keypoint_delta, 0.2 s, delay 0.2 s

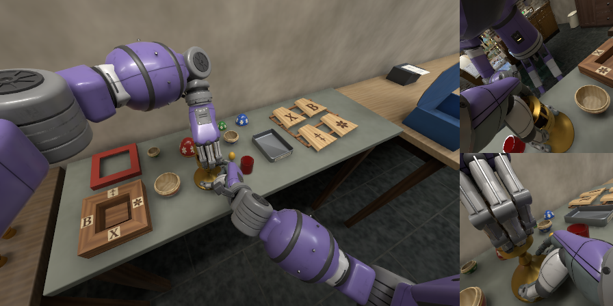R -58 459 313, -73 59 35, 43 -1 90, 47, tips 23 5 124, 19 90 125, 6 44 73, -10 41 65. L -71 364 314, 0 100 0, -30 0 95, 55, tips 15 -12 125, 21 -81 126, 4 -82 126, -12 -77 121. Base. Head -10 49. Camera 1294, 0 75 66, 100 0 0

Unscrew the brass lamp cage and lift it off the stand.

R500508500503502502499504494t492503500i496497500m500500499r500500500 L501500499474501455527501544t503464491i499520496m500514497r500502500 B500500500
